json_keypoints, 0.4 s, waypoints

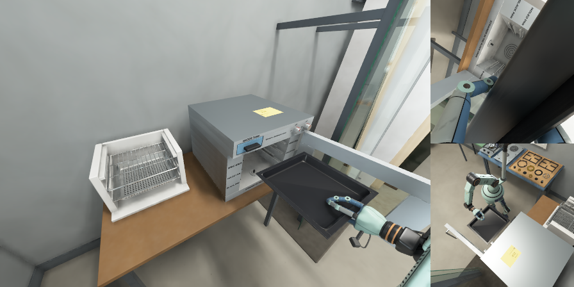R 276 -369 251, 95 18 -26, 26 5 96, 1, tips 0 -17 147, 4 -1 145, -5 -1 144. Base. Head -17 33. Camera 60 183 769, 80 -25 -55, -30 -95 0
{"arm": {"points": [162.2, -389.7, 282.8, 273.3, -369.2, 241.1, 278.8, -368.1, 261.5], "thumb": [0.0, -16.6, 146.8], "index": [3.6, -1.4, 144.8], "middle": [-5.2, -1.3, 144.0]}, "base": [0.0, 0.0, 0.000], "head": [-0.304, 0.578]}

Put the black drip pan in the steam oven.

{"arm": {"points": [225.0, -395.4, 133.4, 330.8, -374.2, 69.3, 347.6, -369.9, 140.4], "thumb": [0.0, 23.3, 115.6], "index": [-35.5, -20.9, 96.8], "middle": [33.8, -19.3, 98.3]}, "base": [-0.1, -0.3, 0.000], "head": [-0.307, 0.580]}
